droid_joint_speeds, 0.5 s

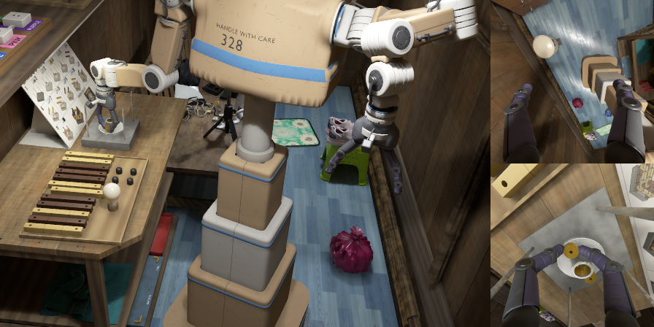R joints 1 6 97 78 13 -83 -7, -18 -598 67, 1 -1 -100, -23 -97 0, 20, tips 0 -20 145, 0 16 146. L joints 129 45 -125 92 -84 26 -140, 400 393 467, 0 0 -100, 0 -100 0, 126, tips 0 75 146, 0 -74 147. Torso joints 734. Base. Camera 1339 476 1113, -77 -29 -57, -40 91 7

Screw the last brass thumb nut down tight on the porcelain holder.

[-0.12, 0.00, 0.08, -0.02, -0.94, -0.01, -1.07, 0.83, 0.000, -0.002, 0.000, 0.000, 0.000, 0.000, 0.00, 0.00, 0.00, 0.01, 0.00, 0.00, 0.00, 0.00, 0.000, 0.000, 0.000, 0.000, 0.000, 0.000, 0.000, 0.000, 0.000, 0.000]
